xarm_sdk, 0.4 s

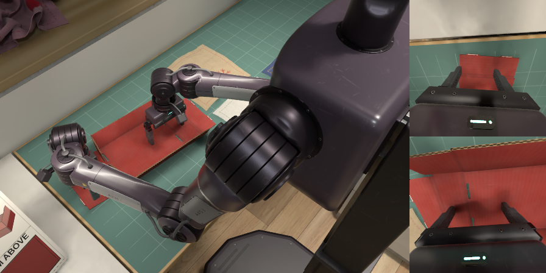R 506 -6 15, 1 0 -100, 11 99 0, 110. L 514 288 38, -1 0 -100, 99 -14 -1, 75. Base. Camera -75 503 979, 39 -47 -79, -74 -67 3
right.set_servo_cartesian([506.3, -6.0, 14.8, 179.9, 0.7, 173.7])
right.set_gripper_position(850)
left.set_servo_cartesian([514.3, 287.8, 38.2, -179.6, 0.2, 81.8])
left.set_gripper_position(577)
base.move(0.0, 0.0, 0.0)

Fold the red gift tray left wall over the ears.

right.set_servo_cartesian([500.2, -6.4, 0.9, 179.6, -0.2, 173.4])
left.set_servo_cartesian([522.2, 326.2, 28.3, -179.3, 0.3, 81.1])
base.move(0.0, -0.1, 0.0)
